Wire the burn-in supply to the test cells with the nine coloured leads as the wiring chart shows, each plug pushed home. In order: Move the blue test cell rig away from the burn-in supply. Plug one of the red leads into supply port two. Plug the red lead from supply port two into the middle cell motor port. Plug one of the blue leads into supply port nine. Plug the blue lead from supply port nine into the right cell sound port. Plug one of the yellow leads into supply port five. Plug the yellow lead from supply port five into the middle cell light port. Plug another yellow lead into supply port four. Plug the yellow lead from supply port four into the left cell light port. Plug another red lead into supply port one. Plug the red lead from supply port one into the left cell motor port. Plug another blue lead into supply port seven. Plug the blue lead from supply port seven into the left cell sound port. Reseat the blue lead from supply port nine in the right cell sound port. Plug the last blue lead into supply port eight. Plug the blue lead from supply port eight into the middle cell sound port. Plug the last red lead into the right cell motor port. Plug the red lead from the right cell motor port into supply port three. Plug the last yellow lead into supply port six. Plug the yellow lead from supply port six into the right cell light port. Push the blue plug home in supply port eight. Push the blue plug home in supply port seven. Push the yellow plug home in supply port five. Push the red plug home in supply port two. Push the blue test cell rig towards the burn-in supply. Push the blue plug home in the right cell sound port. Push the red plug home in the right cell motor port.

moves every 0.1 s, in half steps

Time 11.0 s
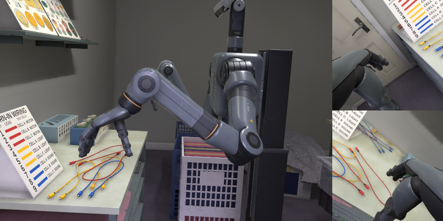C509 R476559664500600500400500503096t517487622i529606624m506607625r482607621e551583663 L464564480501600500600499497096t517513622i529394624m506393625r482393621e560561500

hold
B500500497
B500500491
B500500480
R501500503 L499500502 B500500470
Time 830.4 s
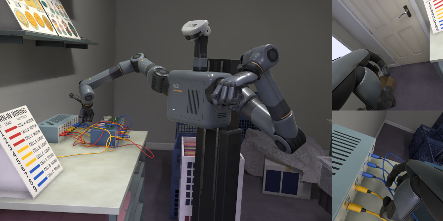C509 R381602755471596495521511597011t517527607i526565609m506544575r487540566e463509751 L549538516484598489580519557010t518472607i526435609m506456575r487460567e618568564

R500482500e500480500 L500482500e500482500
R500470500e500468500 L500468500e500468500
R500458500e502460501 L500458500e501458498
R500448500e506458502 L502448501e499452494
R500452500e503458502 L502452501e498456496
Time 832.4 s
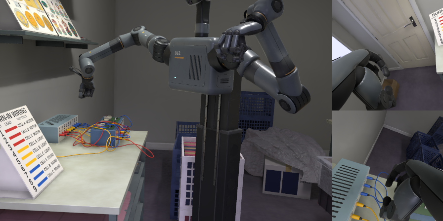C509 R381565755471596495521511597011t517527607i526565609m506544575r487540566e463471750 L549500516484598489580519557010t518472607i526435609m506456575r487460567e618531564

hold
hold
R499500470502498501500
R496502434
R496504400502498504500
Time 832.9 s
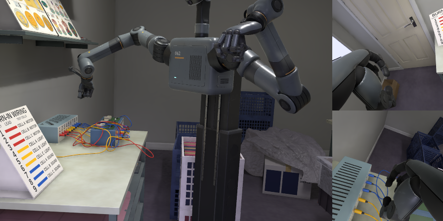C509 R381565749471595495520511597011t517527607i526565609m506544575r487540566e461471749 L549500516484598489580519557010t518472607i526435609m506456575r487460567e618530564

R494504377504498505500
R493504369504496505500
R492506366502496504500
R492508366503496502500
R493512369503496502500
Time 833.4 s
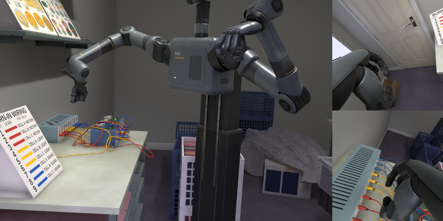C509 R379567714467594498516508598011t517527607i526565609m506544575r487540566e446473738 L549500516484598489580519557010t518472607i526435609m506456575r487460567e618530564

R493520369501496503500e432512422
R492528371501496503500e436510413
R490534372501494503500
R491542375500494500500
R490548380500494500500
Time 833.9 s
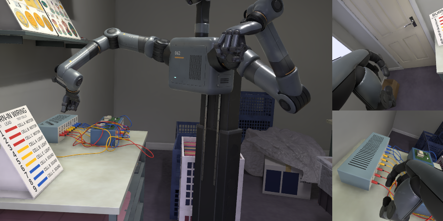C509 R377575679466594498512507599011t517527607i526565609m506544575r487540566e429479713 L549500516484598489580519557010t518472607i526435609m506456575r487460567e618530564

R490552380500492500500
R490552380499492502500
R491554385497492501500
R492562398498490499500
R495572415500488500500
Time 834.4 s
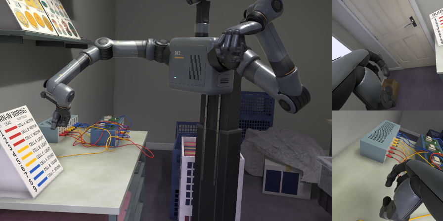C509 R375591647467594495505507600011t517527607i526565609m506544575r487540566e424494685 L549500516484598489580519557010t518472607i526435609m506456575r487460567e618530564

R500582437500486500500
R501586457498486499500
R500576471498486499500
R501558481500490500500
R501530491500494500500
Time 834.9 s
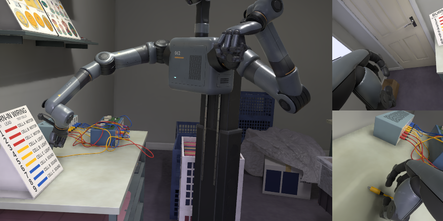C509 R375611635468595492495506600011t517527607i526565609m506544575r487540566e429511669 L549500516484598489580519557010t518472607i526435609m506456575r487460567e618530564

hold
hold
R498500503
hold
R499502502
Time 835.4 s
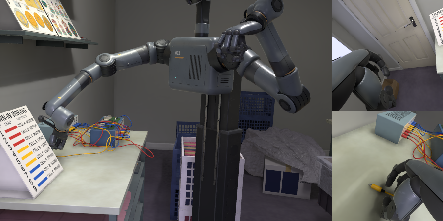C509 R375612635469595491493507600011t517527607i526565609m506544575r487540566e429511669 L549500516484598489580519557010t518472607i526435609m506456575r487460567e618530564

R487510508500498500500
R474518514500496500500
R473524515
R479524510499498502500
R488522507499498502500
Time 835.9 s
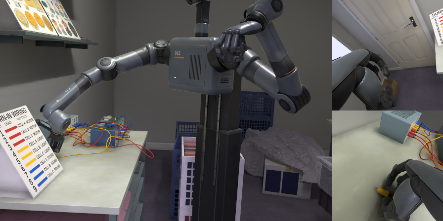C509 R370618638469594491491507599011t517527607i526565609m506544575r487540566e431516668 L549500516484598489580519557010t518472607i526435609m506456575r487460567e618530564

R497516501
R502510501
hold
hold
Rt501502500i500497500
Rt500504500i499495500
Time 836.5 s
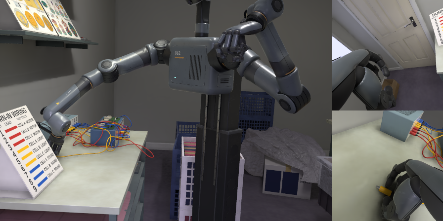C509 R369620638468594490491507599010t517528607i526565609m506544575r487540566e432518667 L549500516484598489580519557010t518472607i526435609m506456575r487460567e618530564

hold
Rt500503500i500495500
Ri499495500
Ri499495500
Rt500502501i500495500
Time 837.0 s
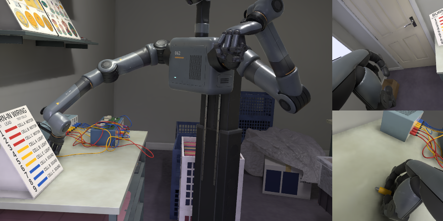C509 R369620638468594490491507599003t517532607i525557609m506544575r487540566e432518667 L549500516484598489580519557010t518472607i526435609m506456575r487460567e618530564

Rt500499500i500499499
Rt501502499i500498498m500500498r500500498
Rm500500497r500500497
Rt501504499i500496499
Rt500504499i500496499m500500497r500500497
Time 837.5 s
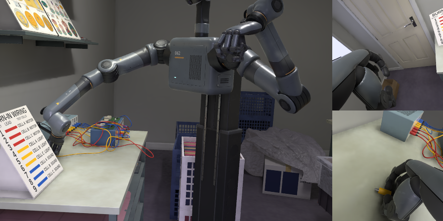C509 R369620638468594490491507599001t518532607i525556608m506544572r487540564e432518667 L549500516484598489580519557010t518472607i526435609m506456575r487460567e618530564

Rm500500497r500500497
Rt500504499m500500497
Rt501503500i500498499m500500497r500500497
Rt501502500r500501498
Rt501503499i500497498r500501499
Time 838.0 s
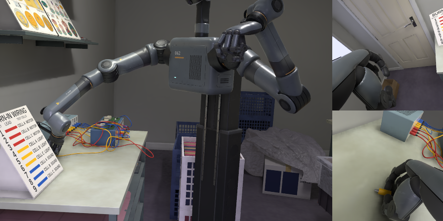C509 R369620638468594490491507599000t517533607i525555609m506544568r487541560e432518667 L549500516484598489580519557010t518472607i526435609m506456575r487460567e618530564

Rt501505498i500494497m500500499
Rt501506498m500500498r500501499
Rm500500497r500501498
R500500500
R500492500m500501498r500501498
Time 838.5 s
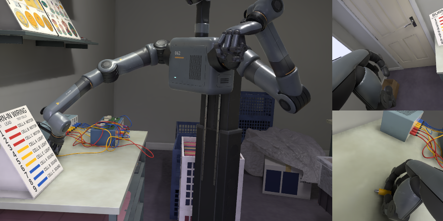C509 R369620638468594490491507599000t517533607i525555609m506544565r487542558e432518667 L549500516484598489580519557010t518472607i526435609m506456575r487460567e618530564

R500480500
R499462502
R502448504500502500500
R509426511499508502500t502506498i500494497m500500499
R519408518499514502500t502508497i499493496
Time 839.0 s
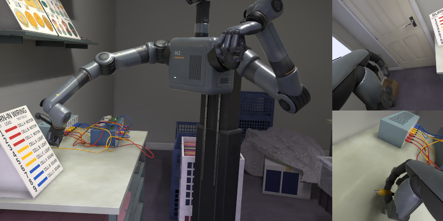C509 R370608639467594491493508599000t517534607i525555609m506545564r486543557e427508673 L549500516484598489580519557010t518472607i526435609m506456575r487460567e618530564

R526394525501518503500t502509496i499491495
R532388531501520503500t502510495i499490494
R538388543501520503500t503511495i499489493e495414564
R543394554499516502500t503512494i499488492
R550406568500514500500
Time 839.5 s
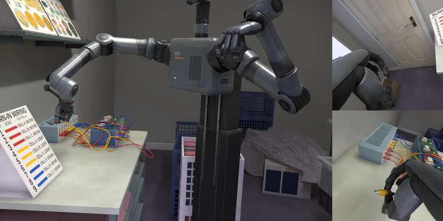C509 R381576651463593495510509599000t516534607i525554609m506545563r486543557e425481696 L549500516484598489580519557010t518472607i526435609m506456575r487460567e618530564

R555416579500512500500
R557424583501510498500i499489493
R559428587501510498500
R559434591501510498500
R558442596501512498500
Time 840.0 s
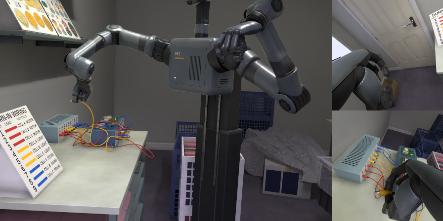C509 R395557672462593498517509598000t515534607i525554609m506545563r486543557e433472719 L549500516484598489580519557010t518472607i526435609m506456575r487460567e618530564

R555456603502518497500
R551474613502524497500
R546492616502528497500
R541506620501532496500
R541516620501534496500
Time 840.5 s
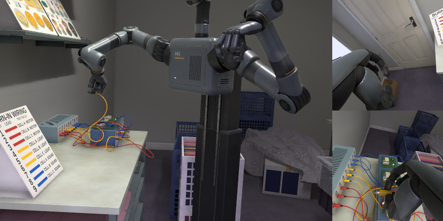C509 R409551702465593506538509592000t515534607i525554609m506545563r486543557e453472744 L549500516484598489580519557010t518472607i526435609m506456575r487460567e618530564

R544520620501532496500t505510496i499490494
R546524616501528498500t504506497i499494496r500500499e587506550
R551528613501524498500t504505498i499495497e585500539
R555536608501520498500t504506498i500494497e578484524
R559542606501516498500t503505498e568466510
